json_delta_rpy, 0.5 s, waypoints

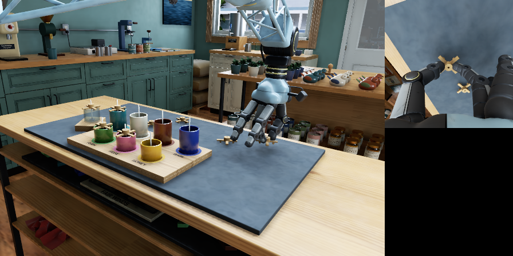R 818 -344 61, -4 1 -100, -95 31 4, 16, tips 0 -21 176, 30 115 165, 0 18 178, -30 112 167. Camera -6 -642 365, 77 54 -32, 58 -81 3

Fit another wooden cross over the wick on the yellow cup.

{"arm": {"position": {"x": -67.9, "y": 47.3, "z": 79.1}, "rotation": {"roll": 0.1, "pitch": -0.4, "yaw": 17.5}, "grip": 0.00, "thumb": {"thumb_x": 0.0, "thumb_y": 4.0, "thumb_z": -2.0}, "index": {"index_x": 0.0, "index_y": -3.0, "index_z": 2.0}, "middle": {"middle_x": 0.0, "middle_y": -7.0, "middle_z": -3.0}, "ring": {"ring_x": 0.0, "ring_y": -5.6, "ring_z": 3.3}}}
